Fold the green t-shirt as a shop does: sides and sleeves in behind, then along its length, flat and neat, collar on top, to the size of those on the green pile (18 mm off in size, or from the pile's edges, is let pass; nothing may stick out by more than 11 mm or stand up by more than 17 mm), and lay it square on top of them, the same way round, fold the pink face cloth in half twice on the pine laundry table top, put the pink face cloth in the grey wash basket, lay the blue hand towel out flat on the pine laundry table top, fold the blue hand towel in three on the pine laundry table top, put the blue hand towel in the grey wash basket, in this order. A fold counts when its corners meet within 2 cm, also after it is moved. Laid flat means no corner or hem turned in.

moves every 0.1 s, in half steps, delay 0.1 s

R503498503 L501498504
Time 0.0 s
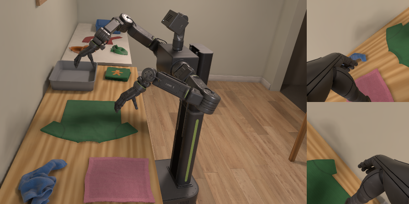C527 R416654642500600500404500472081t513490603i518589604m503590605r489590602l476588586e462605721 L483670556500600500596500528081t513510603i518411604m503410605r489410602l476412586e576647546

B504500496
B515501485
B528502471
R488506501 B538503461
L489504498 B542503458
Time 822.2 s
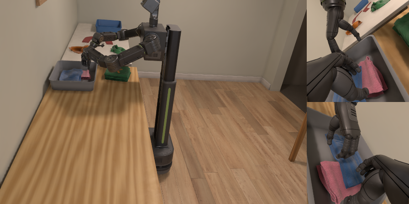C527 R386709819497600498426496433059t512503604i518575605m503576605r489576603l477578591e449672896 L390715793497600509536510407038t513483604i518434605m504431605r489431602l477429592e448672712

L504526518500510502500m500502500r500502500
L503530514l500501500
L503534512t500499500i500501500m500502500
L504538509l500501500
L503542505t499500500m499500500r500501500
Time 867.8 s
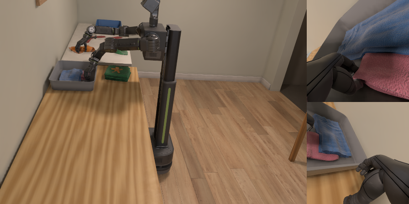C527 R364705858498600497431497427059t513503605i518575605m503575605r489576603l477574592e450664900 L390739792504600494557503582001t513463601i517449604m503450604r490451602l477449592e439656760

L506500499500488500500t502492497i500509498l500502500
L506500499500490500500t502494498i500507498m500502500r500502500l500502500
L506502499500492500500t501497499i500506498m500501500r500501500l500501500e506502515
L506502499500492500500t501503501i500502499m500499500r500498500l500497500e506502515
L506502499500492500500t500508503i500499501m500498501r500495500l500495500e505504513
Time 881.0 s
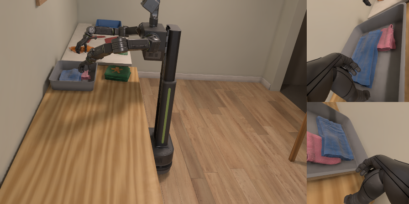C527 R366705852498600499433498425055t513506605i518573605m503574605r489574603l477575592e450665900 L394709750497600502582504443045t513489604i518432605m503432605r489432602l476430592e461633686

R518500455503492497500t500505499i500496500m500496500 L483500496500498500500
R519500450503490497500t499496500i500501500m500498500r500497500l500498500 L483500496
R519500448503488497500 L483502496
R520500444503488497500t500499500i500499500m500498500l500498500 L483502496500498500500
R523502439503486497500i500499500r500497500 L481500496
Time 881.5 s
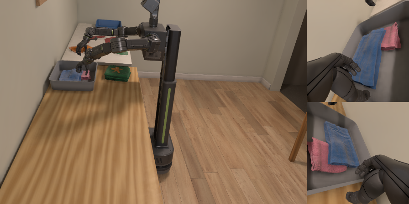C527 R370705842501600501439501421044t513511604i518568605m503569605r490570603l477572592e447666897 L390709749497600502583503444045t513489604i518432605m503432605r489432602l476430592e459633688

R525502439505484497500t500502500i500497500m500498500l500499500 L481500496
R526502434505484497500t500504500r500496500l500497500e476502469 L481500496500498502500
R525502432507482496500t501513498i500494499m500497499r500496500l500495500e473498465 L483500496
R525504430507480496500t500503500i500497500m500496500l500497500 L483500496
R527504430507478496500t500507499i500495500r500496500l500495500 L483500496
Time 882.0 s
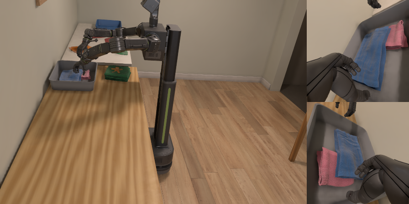C527 R374706828503600506448506415037t513516604i517564605m503566605r490566603l477568592e443666891 L385709748497600502583504445045t513489604i518432605m503432605r489432602l476430592e457634690

R528506428509476496500t499498501i500499501m500499501l500499500 L485500497
R531508423509474496500t500501500i500496500m500496500r500495500l500496500 L487498497
R534510416513468495500t500500501m500495500l500496500e463488439 L487498497
R535512412513464495500t500505499i500496499m500498499r500495500l500494500e459478432 L487498497
R535516416516462496500t500501500i500498500m500499500l500499500e458470428 L489500498
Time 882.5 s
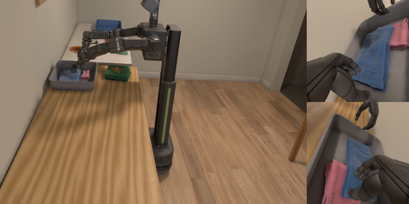C527 R381708811504599514467515407028t513520604i517559605m503561605r490560603l477562592e436667880 L381710748497600502583504445045t513489604i518432605m503432605r489432602l476430592e455634692

R534520420516462496500t500501500i500499500r500497500l500497500e467470432 L489500498
R529522433514468499500t501508498i500496499m500497500e472478433 L492500500
R524524445510474500500t500500501i500499500m500498500l500498500 L496498499
R518526463506482499500t500499500m500498500l500498500 L498498500
R513526476504488499500t500506499i500497500m500498500
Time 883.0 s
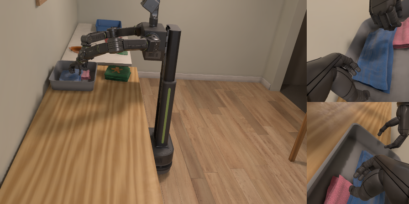C527 R387713794501596526493526404018t513526603i517555604m503558605r490556603l477558592e429661866 L378710747497600502583504445045t513489604i518432605m503432605r489432602l476430592e454635693

R507530488t500501500i500499500
R505534495t500505499i500498500
R504540499t501513496i500493498m500496499
R504544499t500501500i500499500m500499500
R504546499t499494502i500502501
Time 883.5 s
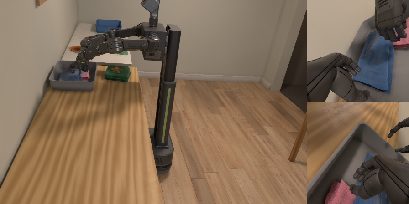C527 R388720791501596528498528404011t513530603i517552605m503555605r490556603l477557592e429665861 L378710747497600502583504445045t513489604i518432605m503432605r489432602l476430592e454635693

R504546499
R502544501
R502542501i500501500
R502528501
R502514501
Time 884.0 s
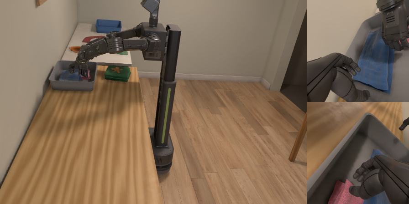C527 R389731791501596528498528404018t512524605i517554605m503555605r490556603l477557592e431670859 L378710747497600502583504445045t513489604i518432605m503432605r489432602l476430592e454635693

hold
hold
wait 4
R503496503
hold
hold
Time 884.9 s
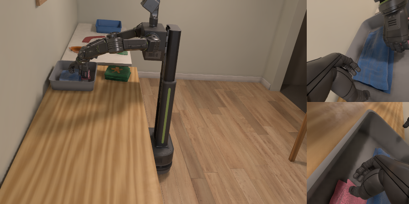C527 R389732791500596528498528404018t512524605i517554605m503555605r490556603l477557592e431671859 L378710747497600502583504445045t513489604i518432605m503432605r489432602l476430592e454635693

hold
R500502500
R500506500
R500510502
R502510501
R502510501
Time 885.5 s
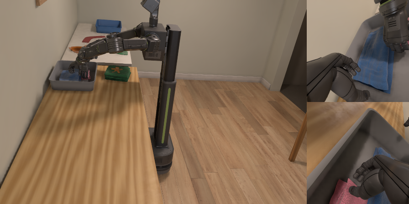C527 R388734791501596528498528404018t512524605i517554605m503555605r490556603l477557592e431671859 L378710747497600502583504445045t513489604i518432605m503432605r489432602l476430592e454635693

R500510502
R501510504
R501508504
R502506508
R500504510
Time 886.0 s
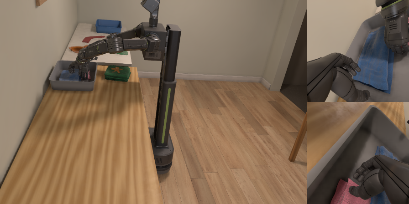C527 R388736791500596528498528404018t512524605i517554605m503555605r490556603l477557592e431672858 L378710747497600502583504445045t513489604i518432605m503432605r489432602l476430592e454635693

R501502512
R500500510
Rt501499499
hold
hold
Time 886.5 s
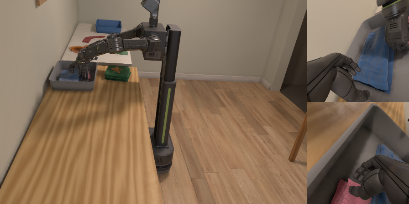C527 R388737793500596528498528404018t513524604i517554605m503555605r490556603l477557592e432673859 L378710747497600502583504445045t513489604i518432605m503432605r489432602l476430592e454635693

Rt500499500
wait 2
R503500503t500500501
hold
R503502503
R502502501
R502504501
hold
R503504503t500499500
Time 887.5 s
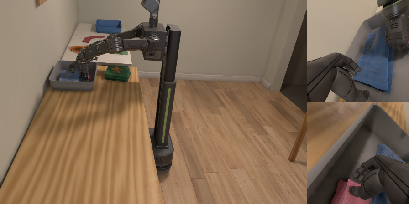C527 R388737793500596528498528404018t513524605i517554605m503555605r490556603l477557592e432673859 L378710747497600502583504445045t513489604i518432605m503432605r489432602l476430592e454635693

hold
hold
hold
R503500503496502499500
R503500503490502500500t501498501
R503498503487502499500
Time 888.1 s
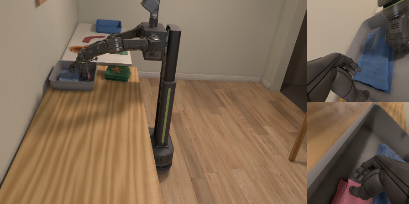C527 R388737793501596528498528404018t512524604i517554605m503555605r490556603l477557592e432673860 L378710747497600502583504445045t513489604i518432605m503432605r489432602l476430592e454635693

R503498505485500499500 L503498503
R503500503485500499500
R503500503488500501500
R503500503492500500500
Rt501501500i500499500m500498501r500498500l500499500
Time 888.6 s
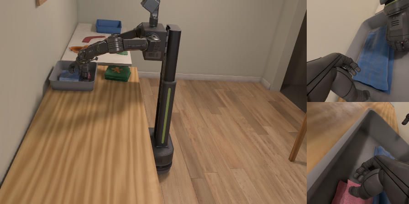C527 R388737793501598518498518402019t512523605i517554605m503555605r490556603l477557592e434675863 L378710747497600502583504445045t513489604i518432605m503432605r489432602l476430592e454635693

R503502503
Rt501503500i500498500m500498500r500497500l500498500
R503502503502500500500t501506499r500494500l500494500
R503502503504500499500t501510497i500496499m500498499
R503502503506500501500t501504499i500499500m500499500r500497499l500497500e494492493
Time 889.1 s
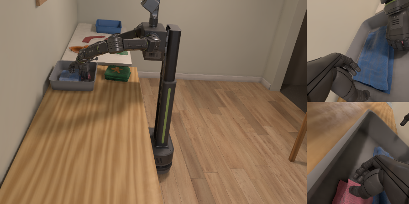C527 R388737794501599517498517401015t512525605i517553605m503553605r490552603l477554592e434675864 L378710747497600502583504445045t513489604i518432605m503432605r489432602l476430592e454635693

R503502503506500501500t501508498i500496499m500498499r500497499l500497500e494490493
Rt502512496i500494498m500497499
Rt502514495i500493497m500496498
Rt501510496i500496498m500497499
Rt501506498i500497500
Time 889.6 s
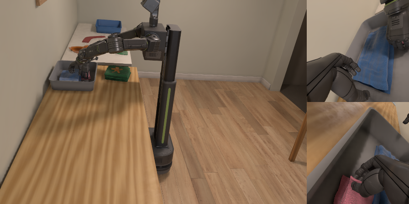C527 R388737794501598520498520402002t513534602i518548604m503550604r490547602l477549592e433674864 L378710747497600502583504445045t513489604i518432605m503432605r489432602l476430592e454635693

Rt501504499i500498500m500500501
Rt500503500r500499500l500499500
Rt500501500i500499500r500498500l500498500
hold
Rt500499500
Ri500499500
Rt500499501
Rt500498501i499500500
hold
Rr500499500l500499500
Rt500497501
Ri501500500m500501501
hold
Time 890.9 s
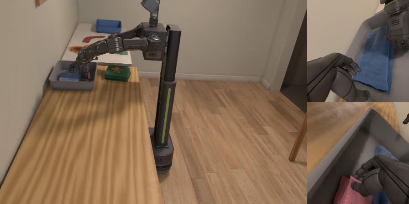C527 R388737794501598520498520402003t513533603i517549605m503549605r490544602l476546592e433674863 L378710747497600502583504445045t513489604i518432605m503432605r489432602l476430592e454635693

hold
hold
hold
Rt500497501
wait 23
R502500501
R502498501
R502496500
R502494500
R502494500502500500500
R502494500504500501500
R501494498510500500500t500498500i500501500r500502501l500502500
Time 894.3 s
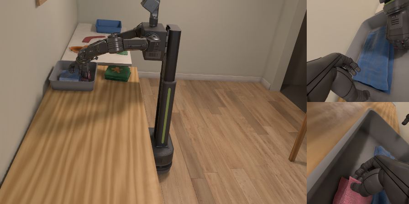C527 R388736794501598520498520402005t513531604i518549605m503549605r490544602l476546592e433673863 L378710747497600502583504445045t513489604i518432605m503432605r489432602l476430592e454635693

R501494498515500501500t500496500i500502500m500502500r500506501l500505500
R501494496520500499500t500495500i500504500m500504500r500508500l500508500
R501496496525500500500t500496501i500503500m500503500r500507500
R501496496527500500500t500496501i500503500m500503500r500505500l500506500
R501496496527500500500i500502500m500502500r500504500
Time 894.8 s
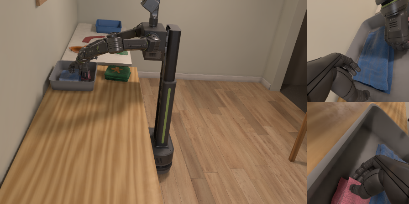C527 R388735794501595532498532405013t513527604i518552605m503552605r490551602l476553592e431671858 L378710747497600502583504445045t513489604i518432605m503432605r489432602l476430592e454635693

R503498497525500500500t500498500m500502500
R501498498523500501500e490482459
hold
hold
R502498501502500500500
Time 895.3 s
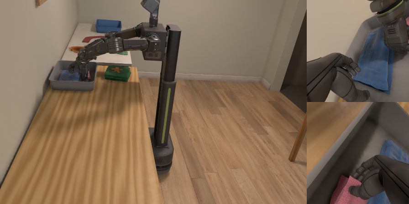C527 R388735793501587549498549413018t513524605i518554605m503555605r490555602l476556592e429667850 L378710747497600502583504445045t513489604i518432605m503432605r489432602l476430592e454635693

hold
hold
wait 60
R503500503498500500500
R503500503494500501500
R503500505490500500500
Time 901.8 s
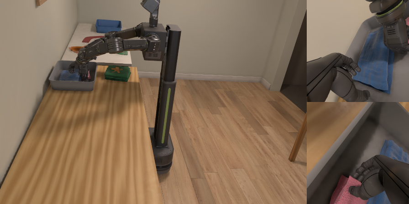C527 R388735793501587549498549413018t513524605i518554605m503555605r490555602l476556592e428667850 L378710747497600502583504445045t513489604i518432605m503432605r489432602l476430592e454635693

R501500506490500500500
R501502506490498500500
R501502506490498500500
R503504505490500500500
R503504503
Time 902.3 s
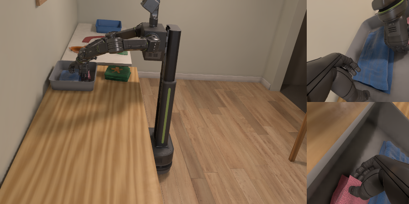C527 R388736794501590543499543410018t513524605i518554605m503555605r490555602l476556592e429668854 L378710747497600502583504445045t513489604i518432605m503432605r489432602l476430592e454635693

R503504503496500501500
R501504504
R502504501498500500500
R502504501
hold
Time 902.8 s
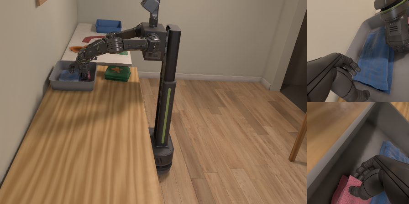C527 R388737794501592540498540408018t513524605i518554605m503555605r490555602l476556592e430669855 L378710747497600502583504445045t513489604i518432605m503432605r489432602l476430592e454635693

R502502501
R502502501
Ri499501501
hold
hold
Ri500502501
Ri500503500
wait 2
Rm501501501
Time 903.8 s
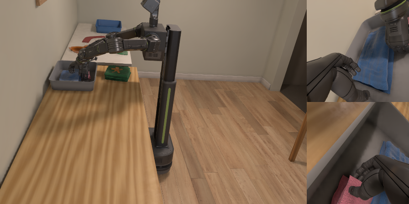C527 R388737794501592539498539408018t513524605i517554605m503554605r490555602l476556592e430670855 L378710747497600502583504445045t513489604i518432605m503432605r489432602l476430592e454636693

hold
Ri501501500m500502501
Ri501499500
Rt499500500i500499500
hold
Rm500503501
hold
hold
hold
Rt501500500
hold
hold
Rm500503501
hold
Rm499504501
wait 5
Rm500503501
hold
hold
hold
Rt500501500
Rm501503501
hold
hold
Rm500503501
hold
hold
R505500503
R507502503
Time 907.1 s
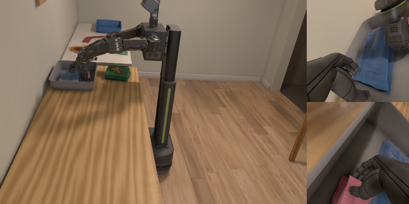C527 R388737794501592539498539408018t513524605i517555605m504555605r490555602l476556592e430670855 L378710747497600502583504445045t513489604i518432605m503432605r489432602l476430592e454636693

R509502502
R511502504m499503501
R513500503
R513502503
R515502503t501500500
